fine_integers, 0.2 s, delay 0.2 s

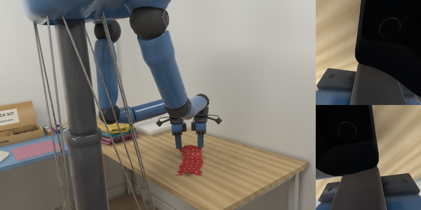R 471 131 862, -1 7 -100, 54 84 5, 2. L 379 188 860, 5 2 -100, -53 -84 -5, 2. Base. Camera -304 -1041 1368, 42 88 -20, 89 -44 -7
47087,13104,86202,-8691,-29834,-1029,183,37893,18809,85979,-29820,8655,-657,193,0,0,0

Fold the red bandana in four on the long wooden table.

45507,10392,88570,-8701,-29868,-1531,312,36234,16284,88252,-29491,8574,-763,408,4,14,4
